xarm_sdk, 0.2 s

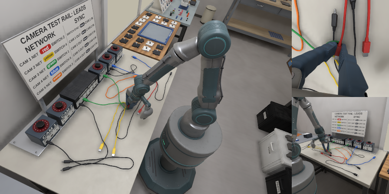R 407 -119 18, 13 -17 -98, -62 76 -22, 11. Base. Camera 483 512 842, -16 -65 -74, -98 5 17
arm.set_servo_cartesian([407.0, -119.1, 17.7, -167.4, -0.5, -141.0])
arm.set_gripper_position(103)
base.move(0.0, 0.0, 0.0)

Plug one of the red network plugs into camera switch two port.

arm.set_servo_cartesian([407.9, -119.9, 17.1, -159.7, -0.4, -141.1])
arm.set_gripper_position(4)
base.move(0.1, -0.1, 0.0)
